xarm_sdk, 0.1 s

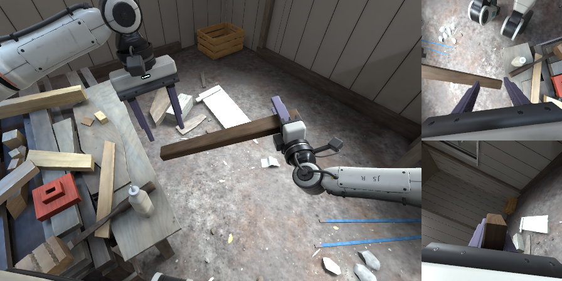R 664 -101 647, 97 26 0, 7 -27 -96, 30. L 481 189 675, -9 -17 -98, -59 80 -8, 70. Base. Head 10 49. Camera 147 14 1048, 64 11 -76, 17 -99 0
right.set_servo_cartesian([663.5, -100.6, 647.3, -90.3, -16.1, -75.1])
right.set_gripper_position(198)
left.set_servo_cartesian([481.3, 189.3, 675.3, -175.2, -10.0, -144.5])
left.set_gripper_position(466)
base.move(0.0, 0.0, 0.0)
head.move(9.9, 49.1)

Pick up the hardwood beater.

right.set_servo_cartesian([663.9, -149.2, 661.4, -90.4, -15.1, -75.3])
right.set_gripper_position(0)
left.set_servo_cartesian([472.1, 209.2, 669.3, -173.5, -11.2, -154.3])
base.move(0.0, -0.1, 0.0)
head.move(9.9, 49.3)
